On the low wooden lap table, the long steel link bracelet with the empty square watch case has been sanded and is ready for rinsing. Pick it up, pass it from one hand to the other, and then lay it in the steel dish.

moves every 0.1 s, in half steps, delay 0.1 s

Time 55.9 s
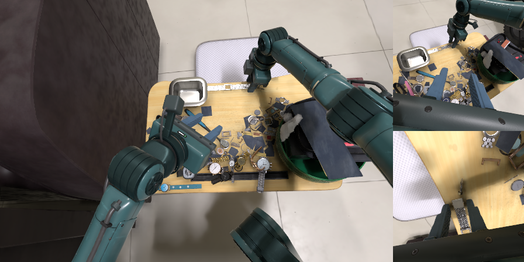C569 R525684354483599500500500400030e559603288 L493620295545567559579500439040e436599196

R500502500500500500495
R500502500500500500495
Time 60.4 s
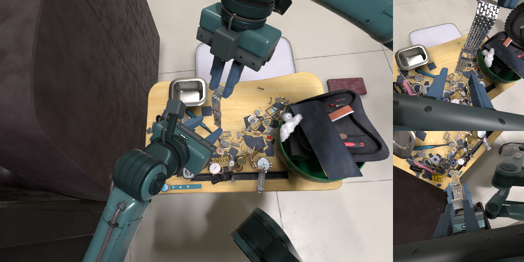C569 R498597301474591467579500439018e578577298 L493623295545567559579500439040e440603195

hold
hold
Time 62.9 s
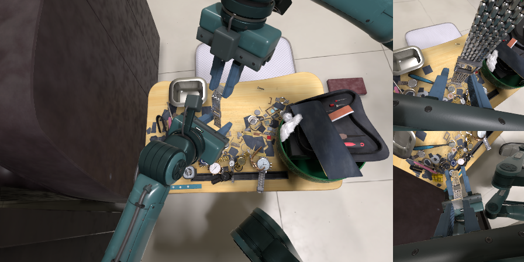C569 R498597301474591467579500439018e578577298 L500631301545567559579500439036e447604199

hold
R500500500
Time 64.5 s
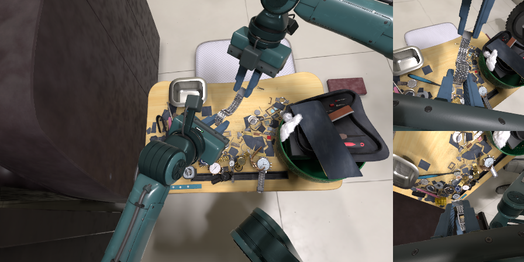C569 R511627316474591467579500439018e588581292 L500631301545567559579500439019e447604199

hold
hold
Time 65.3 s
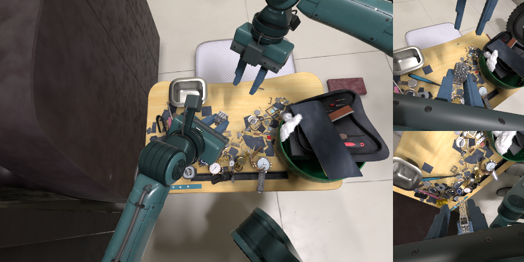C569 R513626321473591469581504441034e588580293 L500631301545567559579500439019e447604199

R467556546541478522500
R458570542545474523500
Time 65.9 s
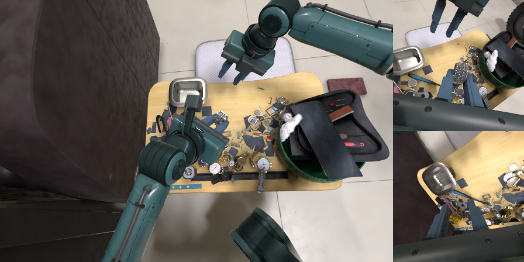C569 R503642336456590502587543475034e587586290 L500631301545567559579500439019e447604199

R457576529534482518500
R462580521521488512500
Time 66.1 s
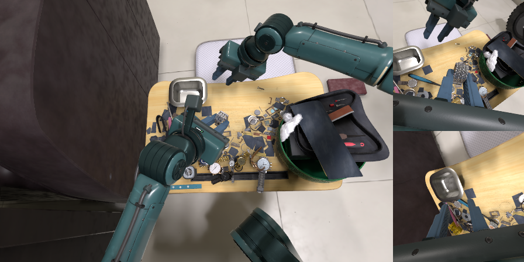C569 R498650341449585511585552490034e585591289 L500631301545567559579500439019e447604199

R468578512510496507500
R476564508
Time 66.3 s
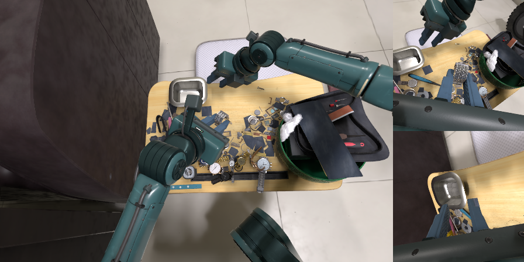C569 R494659343444582516582557499034e581597287 L500631301545567559579500439019e447604199

R482548505
R490524501500500500500
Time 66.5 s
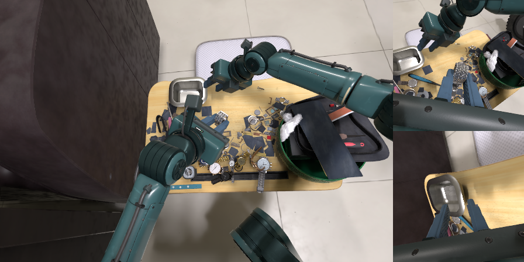C569 R492666344443581517582558500034e576601286 L500631301545567559579500439019e447604199

hold
R500500500
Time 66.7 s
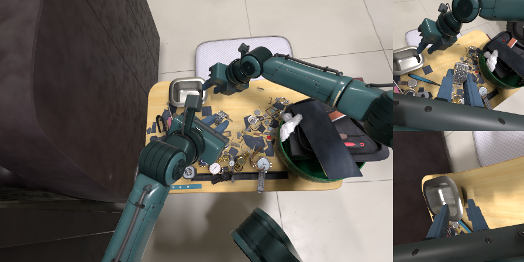C569 R490669345443581517582558500034e574602286 L500631301545567559579500439019e447604199

hold
hold
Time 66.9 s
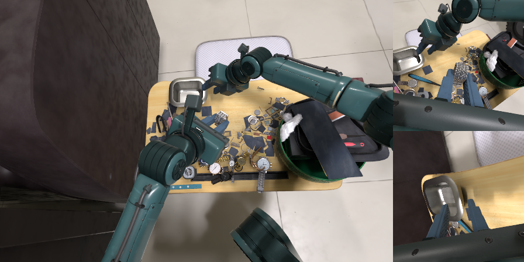C569 R490669344443581517582558500034e574602286 L500631301545567559579500439019e447604199

hold
hold
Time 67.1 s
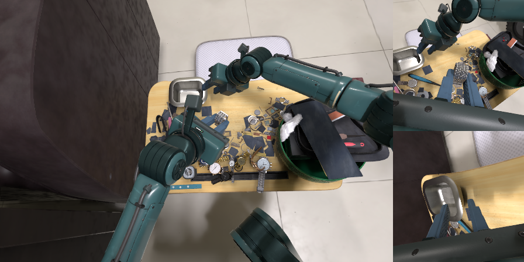C569 R490669345443581517582558500034e574602286 L500631301545567559579500439019e447604199

hold
hold
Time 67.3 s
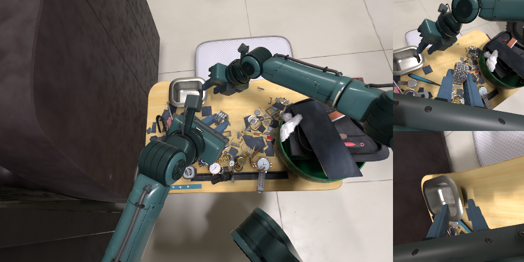C569 R490669345443581517582558500034e574602286 L500631301545567559579500439019e447604199

hold
R489514502
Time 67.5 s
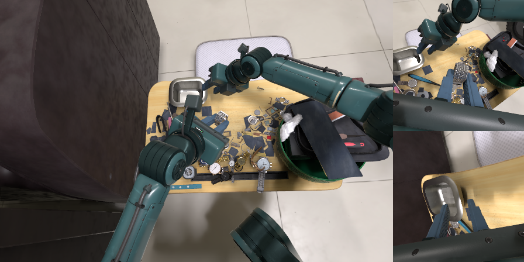C569 R490669345443581517582558500034e574602286 L500631301545567559579500439019e447604199

R479528506
R474532507
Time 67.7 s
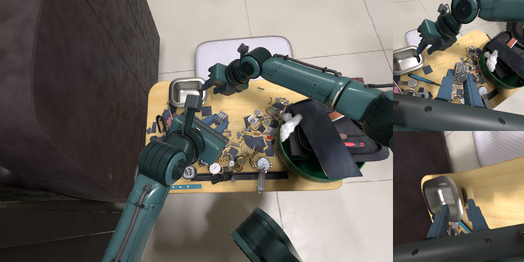C569 R489670345443581517582558500034e572603286 L500631301545567559579500439019e447604199

R476530508501500498490
R479530506
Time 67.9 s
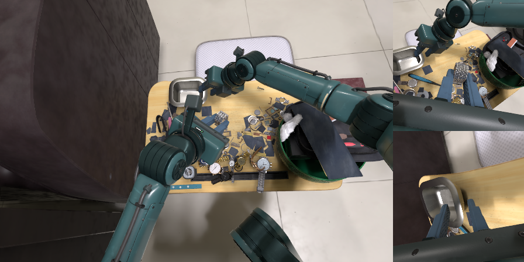C569 R487674346443581517582558500034e567605286 L500631301545567559579500439019e447604199

R482524505
R489514502
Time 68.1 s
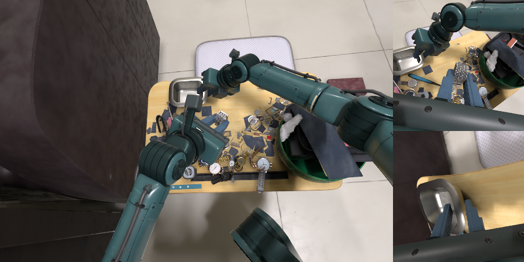C569 R484677346444581517582557500024e563606285 L500631301545567559579500439019e447604199

hold
hold
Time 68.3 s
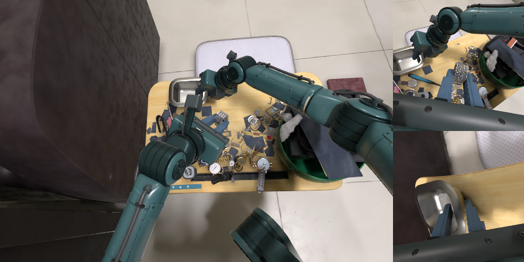C569 R483679347444581517582557500024e560606285 L500631301545567559579500439019e447604199

R502500501500500500476
hold
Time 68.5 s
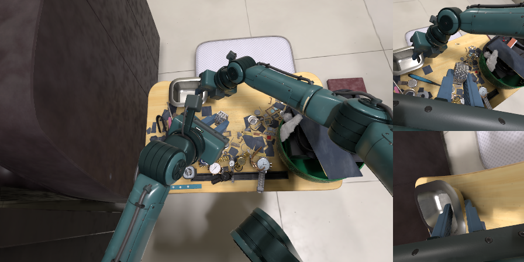C569 R483679347444581517582557500024e560606285 L500631301545567559579500439019e447604199

R500500500
hold
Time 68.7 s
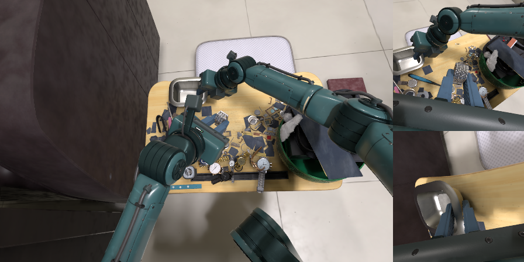C569 R483679347444581517582557500015e560606285 L500631301545567559579500439019e447604199

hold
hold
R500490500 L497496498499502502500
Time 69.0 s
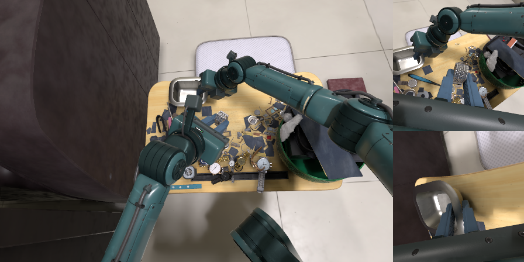C569 R483679347444581517582557500015e560606285 L500631301545567559579500439019e447604199

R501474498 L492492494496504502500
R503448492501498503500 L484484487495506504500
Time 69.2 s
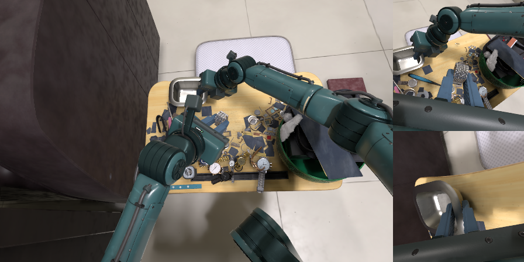C569 R483678347444581517582557500015e560606285 L499631301545568558579500439019e447604199

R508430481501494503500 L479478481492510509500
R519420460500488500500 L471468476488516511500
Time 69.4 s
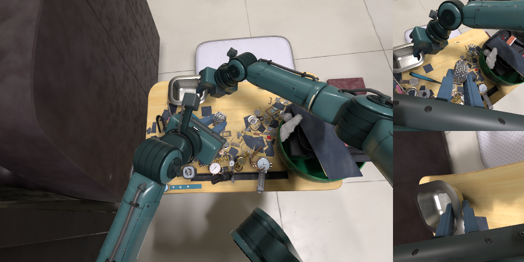C569 R483673346444581517582557501018e564605286 L498630299545569556578500437019e445602199

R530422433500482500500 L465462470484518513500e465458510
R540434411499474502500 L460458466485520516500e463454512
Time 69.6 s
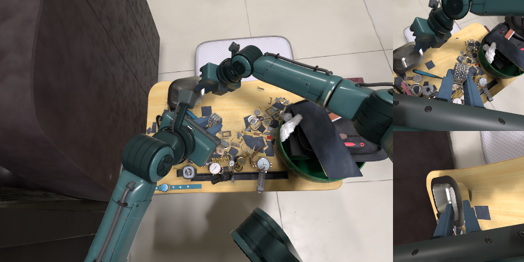C569 R485665342443581515582557504018e572601287 L495626297545574551574501433019e443599200

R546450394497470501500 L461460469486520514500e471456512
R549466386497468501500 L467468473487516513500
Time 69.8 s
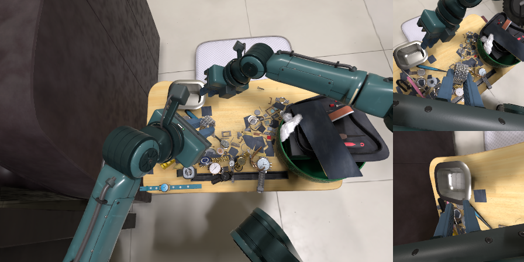C569 R489657332442581510581557512018e583597286 L490622293544579543569501428019e438594201

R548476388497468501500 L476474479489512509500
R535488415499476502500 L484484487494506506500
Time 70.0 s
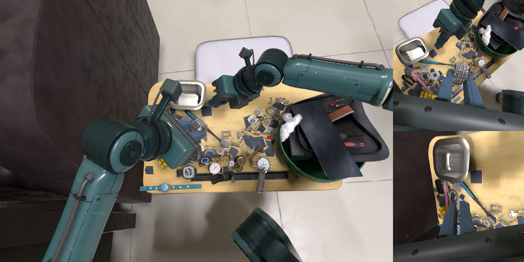C569 R494653320441581503579557521002e592591285 L486618290542583536564501423019e436590202

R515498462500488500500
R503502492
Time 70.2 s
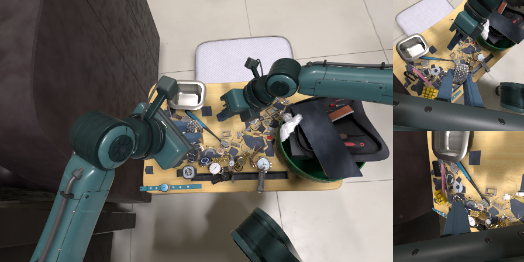C569 R498651310441581498577557528000e598586284 L484616289541585533562500422019e435588203

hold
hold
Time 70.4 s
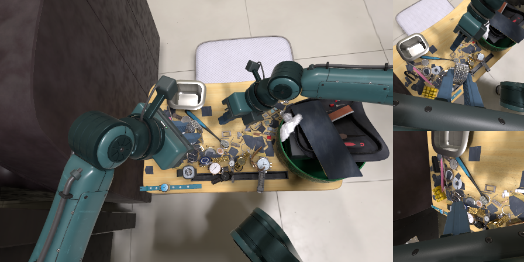C569 R499651309441581497577557529000e598585284 L484616289541585533562500422019e435588203

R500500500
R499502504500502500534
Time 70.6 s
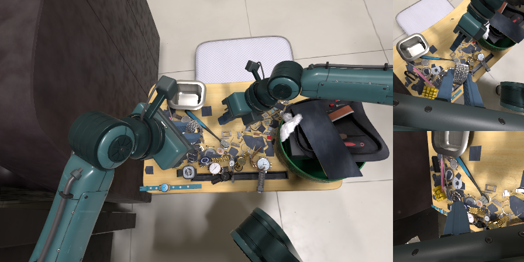C569 R499651309441581496577557529000e598585284 L484616289541585533562500422019e435588203

R494510520498506499500
R487522537496512499500
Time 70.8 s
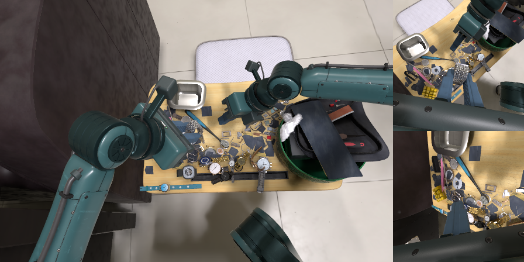C569 R499651309441581497577557529000e598586284 L484616289541585533562500422019e435588203

R481532554494518498500
R476536568492522497500
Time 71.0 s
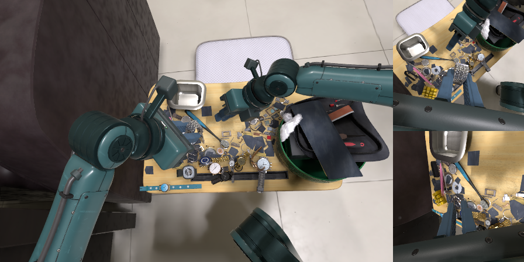C569 R497654313441581498578557525015e595589284 L484616289541585533562500422019e435588203

R474538572489524498500
R476540573489524498500
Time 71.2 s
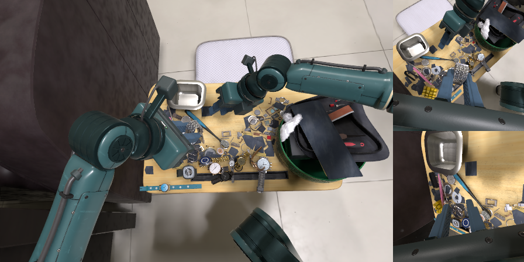C569 R495658321442581500580557516033e590594285 L484616289541585533562500422019e435588203

R476540573492524497500
R478538569493524496500
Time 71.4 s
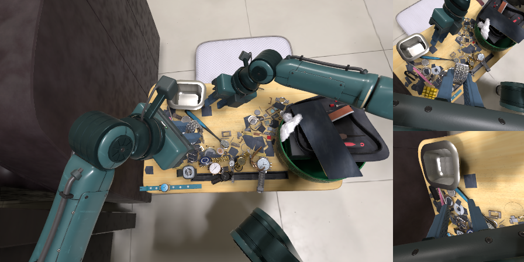C569 R492662329442582501582557506034e583598285 L484616289541585533562500422019e435588203

R482530556495520497500
R488522540497514498500
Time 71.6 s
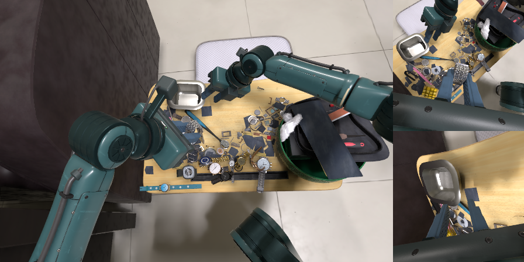C569 R490667337444583504582556497034e575601286 L484616289541585533562500422019e435588203

R493512522
hold
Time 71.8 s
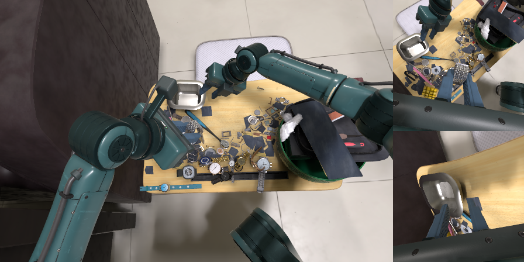C569 R488669341444583505583556492034e570602287 L484616289541585533562500422019e435588203

hold
R502500501500502500500
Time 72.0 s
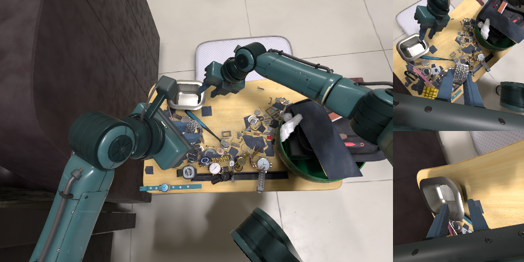C569 R488670342445583506583556491034e568602287 L484616289541585533562500422019e435588203

hold
hold
